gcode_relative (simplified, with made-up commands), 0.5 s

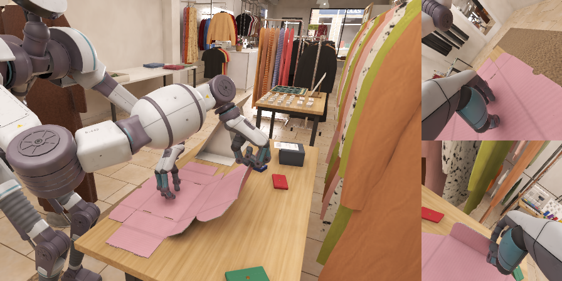R 877 -47 195, -4 1 -100, 99 -14 -4, 0, tips 26 52 132, 30 70 136, 8 56 79. L 602 6 25, 27 -7 -96, 14 99 -3, 37, tips 21 -29 153, 30 -86 154, 6 -87 154. Base. Camera 918 -781 581, -20 90 -38, 97 24 4

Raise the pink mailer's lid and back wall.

T1 G91 G1 X19.5 Y-2.9 Z-0.3 A0.0 B0.3 C-0.2 S0.0
T2 G91 G1 X20.0 Y-2.5 Z31.9 A0.0 B0.0 C0.0 S42.9
T2 M100 (index) -0.5 2.5 -0.9
